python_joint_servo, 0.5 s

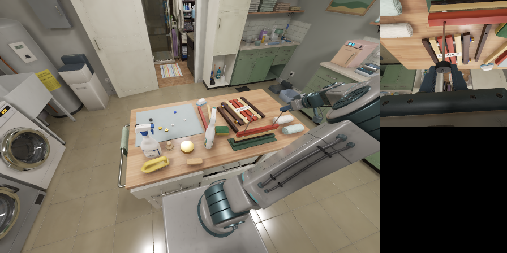R joints 90 32 33 89 20 45 -79, 400 -513 270, 59 -5 -80, -2 100 -7, 27. Torso joints 595. Base. Head -14 48. Camera 0 130 725, 65 -16 -74, -24 -97 0
arm.servo_j([1.575, 0.564, 0.573, 1.556, 0.353, 0.787, -1.382])
arm.gripper.move(0.027)
torso.move(0.595)
base.move(0.000, 0.000, 0.000)
head.move(-0.245, 0.838)

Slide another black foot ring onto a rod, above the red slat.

arm.servo_j([1.586, 0.666, 0.592, 1.559, 0.330, 0.763, -1.381])
arm.gripper.move(0.018)
